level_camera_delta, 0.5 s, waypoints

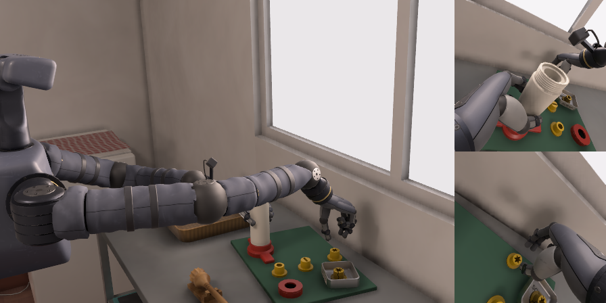R 261 638 1277, 0 100 0, 90 0 43, 31, tips 15 23 124, 23 70 126, 6 70 125, -10 41 65, -21 39 59. L 64 609 1335, 50 50 -71, -82 0 -58, 44, tips 15 -15 124, 24 -72 125, 6 -75 125, -10 -43 56, -22 -42 51. Base. Camera 725, -1 29 96, 100 5 0

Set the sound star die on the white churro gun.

R500552499500500500506t500497500i500504500m500504500r500500500l500500500 L501504501500500501485t504454483i497521493m499522493r500500500l500500500 B500500500
